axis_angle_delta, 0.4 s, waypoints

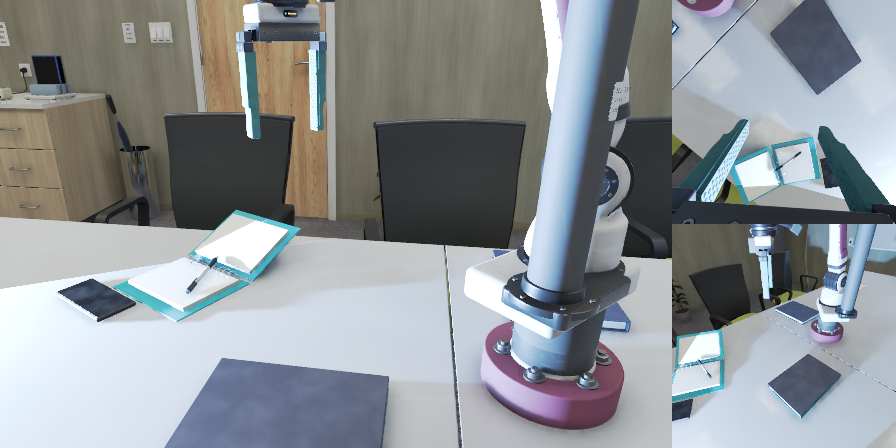R 265 235 336, 0 0 -100, 0 100 0, 80. Camera -272 532 436, 77 -53 -36, -57 -82 -1

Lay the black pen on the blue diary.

position: 1.1 0.1 -1.0; gripper: 4.0
